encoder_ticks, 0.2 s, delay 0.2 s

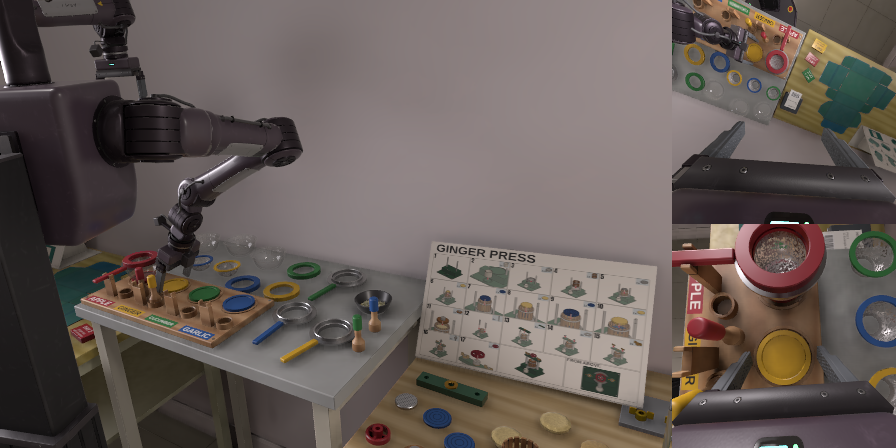R joints 76 27 -114 102 -36 -16 80, 406 24 39, 12 41 -90, 97 -25 1, 92. L joints 143 6 -146 62 -85 65 121, 567 185 496, 0 0 -100, 0 100 0, 110. Torso joints 915. Base. Camera -748 -776 636, 91 26 -33, 25 -97 -7
2915,2359,748,3211,1641,1863,2953,92,3673,2121,392,2757,1081,2790,3425,110,915,0,0,2048

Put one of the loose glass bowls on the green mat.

3003,2308,762,3165,1515,1875,2991,52,3671,2122,394,2758,1083,2787,3427,110,916,0,0,2048
